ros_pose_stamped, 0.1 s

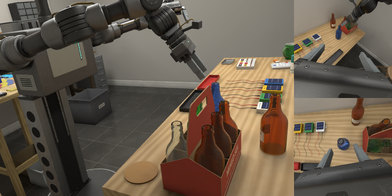R 756 -21 219, 53 13 -84, 20 -98 -2, 66. L 547 268 362, 48 -67 -57, -82 -57 -2, 110. Camera 1002 -791 446, -49 80 -35, 87 48 -13
right_pose: {position: {x: 0.7562, y: -0.0210, z: 0.2187}, orientation: {x: -0.953, y: -0.095, z: -0.283, w: 0.040}}
right_gripper: {position: 0.0656}
left_pose: {position: {x: 0.5475, y: 0.2680, z: 0.3615}, orientation: {x: 0.782, y: -0.414, z: 0.416, w: 0.210}}
left_gripper: {position: 0.1100}

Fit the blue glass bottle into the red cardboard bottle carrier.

right_pose: {position: {x: 0.7623, y: -0.0102, z: 0.2170}, orientation: {x: -0.954, y: -0.090, z: -0.283, w: 0.029}}
left_pose: {position: {x: 0.5471, y: 0.2670, z: 0.3620}, orientation: {x: 0.782, y: -0.414, z: 0.416, w: 0.210}}
